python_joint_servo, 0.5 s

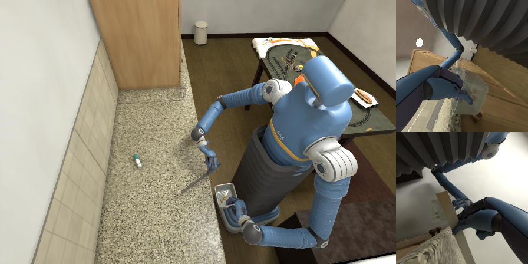R joints 19 43 -37 124 -72 57 89, 459 -28 934, 20 69 -70, -53 67 52, 0, tips 15 37 143, 24 49 142, 7 49 142, -9 35 58. L joints -10 23 6 131 89 -92 -82, 398 191 886, 25 -49 -84, 33 86 -40, 0, tips 15 -32 144, 23 -48 143, 6 -47 142, -10 -46 138. Torso joints 457. Camera 742 495 2032, -21 -59 -78, -96 27 5
right.servo_j([0.331, 0.746, -0.653, 2.162, -1.262, 0.988, 1.561])
right.gripper.move(0.000)
right.move_thumb(0.015, 0.037, 0.143)
right.move_index(0.024, 0.049, 0.142)
right.move_middle(0.007, 0.049, 0.142)
right.move_ring(-0.009, 0.035, 0.058)
left.servo_j([-0.172, 0.407, 0.097, 2.293, 1.561, -1.604, -1.435])
left.gripper.move(0.000)
left.move_thumb(0.015, -0.032, 0.144)
left.move_index(0.023, -0.048, 0.143)
left.move_middle(0.006, -0.047, 0.142)
left.move_ring(-0.010, -0.046, 0.138)
torso.move(0.457)

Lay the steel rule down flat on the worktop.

right.servo_j([0.197, 0.710, -0.585, 2.174, -1.377, 0.690, 1.685])
right.move_thumb(0.017, 0.054, 0.141)
right.move_index(0.021, 0.040, 0.138)
right.move_middle(0.006, 0.041, 0.138)
left.servo_j([-0.128, 0.421, 0.159, 2.400, 1.570, -1.582, -1.265])
left.move_thumb(0.016, -0.048, 0.143)
left.move_index(0.021, -0.037, 0.138)
left.move_middle(0.006, -0.043, 0.139)
left.move_ring(-0.010, -0.043, 0.136)
